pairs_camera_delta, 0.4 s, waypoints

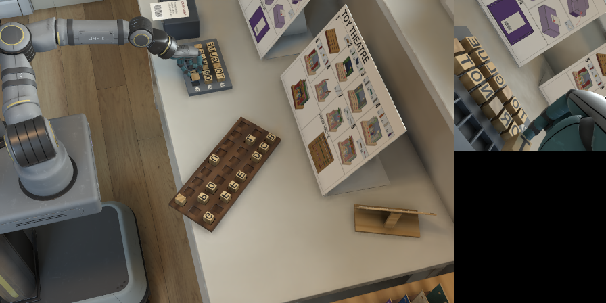R -96 -230 1570, 18 65 74, 96 -29 3, 9, tips 13 24 104, 13 54 105, 6 37 53. Base. Camera 1255, 3 -54 -84

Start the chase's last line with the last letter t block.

position x=+0 y=+7 z=+8 rotation rx=+0.5 ry=+1.2 rz=-0.8 grip=-9 thumb thumb_x=+1 thumb_y=+10 thumb_z=-3 index index_x=+2 index_y=-10 index_z=-3 middle middle_x=+0 middle_y=+0 middle_z=+0 | base forward=+0 left=+0 turn_left=+0.0
